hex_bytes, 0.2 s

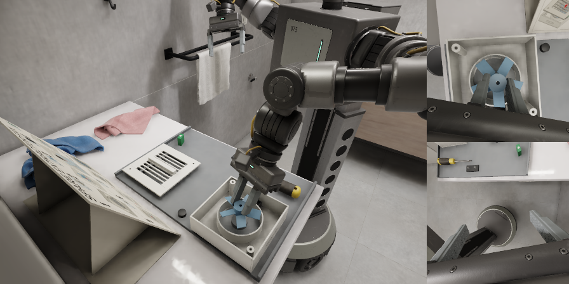R 47 254 919, 4 90 -43, -91 20 35, 110. L 64 444 367, -31 93 -22, -58 0 82, 29. Base. Camera 527, 0 59 81, 100 0 0

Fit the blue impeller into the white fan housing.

8008008008008008000007EA7FC83A800800800FFF800800800
